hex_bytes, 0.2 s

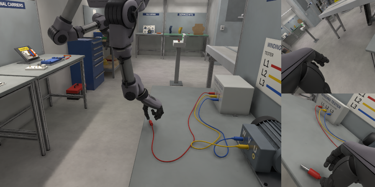R 63 466 910, -2 100 9, 98 0 21, 24, tips 15 27 124, 22 67 126, 5 67 125, -11 40 66, -27 38 59. L -213 207 1524, 0 100 0, -51 0 -86, 96, tips 15 12 123, 26 -105 124, 5 -106 125, -16 -106 122, -40 -102 103. Base. Camera 1371, 0 35 94, 100 -1 0

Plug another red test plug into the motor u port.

8668118837F7825818C0F800800800800800800800800800800800800800800800800800800800800800000800800800800800800800800800800800800800800800800800800
